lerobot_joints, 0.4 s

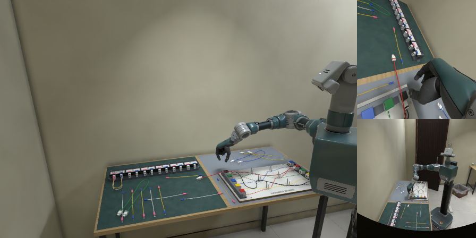R joints 79 59 -88 111 50 -65 62, 563 -192 124, -1 1 -100, 100 -1 -1, 13, tips 15 27 124, 15 67 125, 7 43 74, -10 41 66, -21 39 60. Torso joints 690. Base. Camera 89 929 745, 55 -78 -29, -82 -57 -2
{"j1.pos": 78.8, "j2.pos": 58.8, "j3.pos": -88.1, "j4.pos": 111.2, "j5.pos": 50.3, "j6.pos": -64.8, "j7.pos": 61.9, "grip.pos": 14, "thumb_x.pos": 15.4, "thumb_y.pos": 26.7, "thumb_z.pos": 124.1, "index_x.pos": 15.0, "index_y.pos": 67.0, "index_z.pos": 125.0, "middle_x.pos": 6.7, "middle_y.pos": 43.3, "middle_z.pos": 73.7, "ring_x.pos": -10.2, "ring_y.pos": 40.7, "ring_z.pos": 65.8, "little_x.pos": -21.2, "little_y.pos": 39.1, "little_z.pos": 59.5, "t1.pos": 690.3, "forward.pos": 0.0, "left.pos": 0.0, "turn_left.pos": 0.0}

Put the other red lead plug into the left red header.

{"j1.pos": 78.4, "j2.pos": 35.2, "j3.pos": -88.4, "j4.pos": 92.1, "j5.pos": 43.3, "j6.pos": -85.9, "j7.pos": 92.4, "grip.pos": 14, "thumb_x.pos": 15.3, "thumb_y.pos": 26.5, "thumb_z.pos": 124.2, "index_x.pos": 14.6, "index_y.pos": 67.2, "index_z.pos": 125.1, "middle_x.pos": 6.6, "middle_y.pos": 43.3, "middle_z.pos": 73.9, "ring_x.pos": -10.2, "ring_y.pos": 40.7, "ring_z.pos": 65.9, "little_x.pos": -20.9, "little_y.pos": 39.1, "little_z.pos": 59.6, "t1.pos": 689.1, "forward.pos": 0.0, "left.pos": 0.0, "turn_left.pos": 0.0}
